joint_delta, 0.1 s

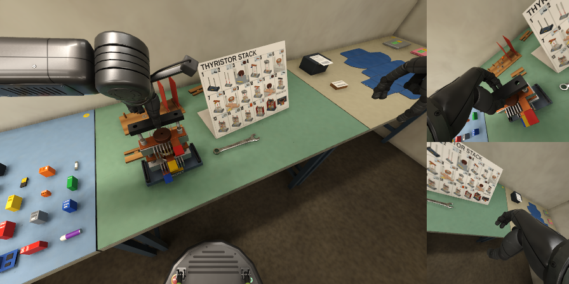R joints 109 87 -75 116 -94 84 -151, 405 -405 316, 0 0 -100, 100 0 0, 62, tips 15 8 124, 23 85 125, 6 85 126, -10 41 66, -21 39 59. L joints 117 41 -99 125 73 -96 107, 430 153 245, 0 -1 -100, -91 -42 0, 24, tips 15 -27 124, 23 -66 125, 6 -66 125, -10 -43 56, -22 -42 51. Torso joints 260. Base. Head 0 48. Camera 103 -1 563, 62 0 -79, 0 -100 0

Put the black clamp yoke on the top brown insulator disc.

R500500500500500500500501t500500500r500500499l500500499 L491498494503489500508485t503474491i498513496m500513495r500500500l500500500 B500500500 E501500
